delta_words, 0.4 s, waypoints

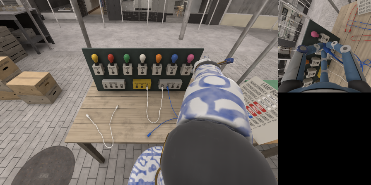R 341 316 496, 45 43 78, -10 89 -43, 12, tips 0 -12 145, 13 6 146, -15 6 146. Base. Head 0 46. Camera 775, 0 72 70, 100 0 0

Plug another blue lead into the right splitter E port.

R left 1 down 93 away 98 tipnear 5 ccw 15 tipright 2 close 12t500501499i493498497m505500499
